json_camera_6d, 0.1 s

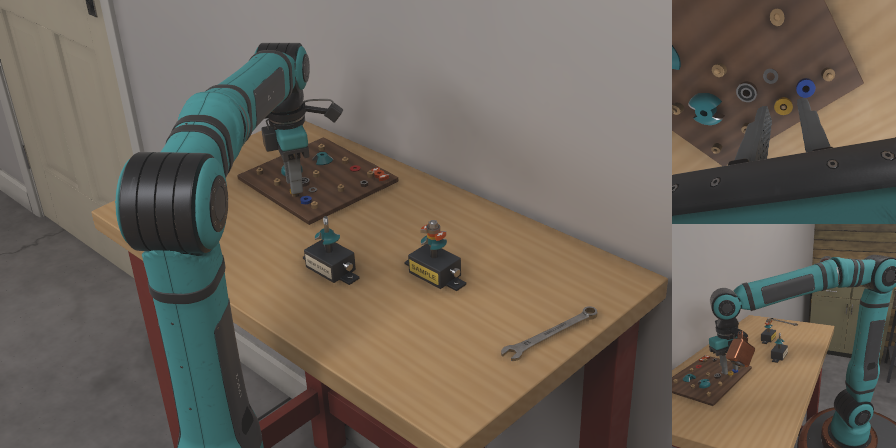R -76 -77 1829, 8 84 54, 25 51 -82, 30. Camera 957, -8 -84 -54
{"arm": {"position": [-0.076, -0.077, 1.829], "rotation": [0.965, -0.200, 0.171, 0.251, 0.508, -0.824], "gripper": 0.030}}

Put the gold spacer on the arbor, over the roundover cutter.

{"arm": {"position": [-0.075, -0.070, 1.834], "rotation": [0.965, -0.200, 0.171, 0.251, 0.508, -0.824], "gripper": 0.030}}
